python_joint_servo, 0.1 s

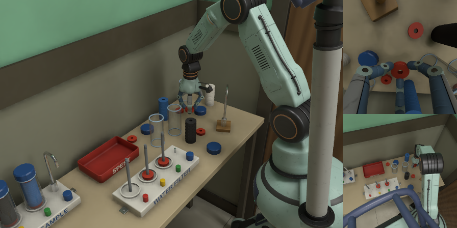R joints 34 23 108 8 41 -83, 370 -263 899, 0 -1 -100, 73 69 0, 34, tips 0 -23 146, 22 13 146, -23 13 146. Torso joints 243. Base. Camera 66 868 1619, 27 -80 -54, -95 -31 -2
arm.servo_j([0.595, 0.408, 1.889, 0.135, 0.710, -1.451])
arm.gripper.move(0.034)
arm.move_thumb(0.000, -0.023, 0.146)
arm.move_index(0.022, 0.013, 0.146)
arm.move_middle(-0.023, 0.013, 0.146)
torso.move(0.243)
base.move(0.000, 0.000, 0.000)

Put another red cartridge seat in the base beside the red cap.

arm.servo_j([0.591, 0.316, 1.859, 0.117, 0.835, -1.423])
arm.gripper.move(0.020)
arm.move_thumb(0.000, -0.019, 0.145)
arm.move_index(0.016, 0.010, 0.144)
arm.move_middle(-0.016, 0.010, 0.144)
